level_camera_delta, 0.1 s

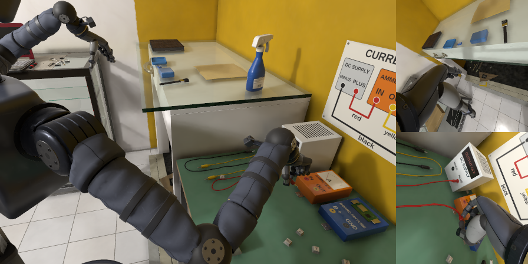R 302 507 538, 18 97 -15, 65 0 76, 2, tips 17 34 106, 18 57 108, 7 45 63, -10 42 56, -22 42 51. L -405 260 992, 0 100 0, -47 0 -88, 96, tips 15 12 123, 21 -106 124, 4 -106 125, -13 -107 122, -28 -104 102. Camera 599, 1 52 86, 100 -2 0

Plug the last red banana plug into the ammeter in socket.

R502490503509523508498t501508496i501492496m500499501r499500500l500500500 L500500500
